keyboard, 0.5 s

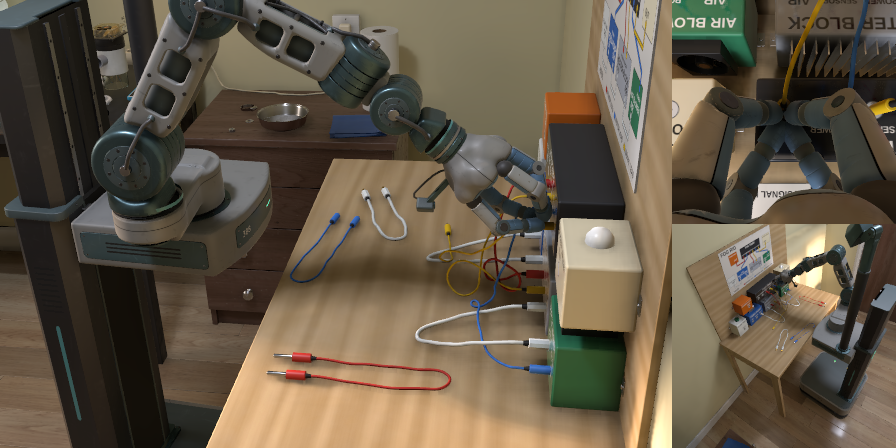R 266 568 1081, 77 62 -13, 55 -55 62, 4, tips 0 -14 154, 14 0 154, 0 9 152, -7 0 151. Base. Camera 1551, -2 47 88, 100 5 0

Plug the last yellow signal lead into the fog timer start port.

> a14 f3 w2 z28 thumb 0 -38 21 index 50 0 35 middle 0 48 32 ring -47 0 32
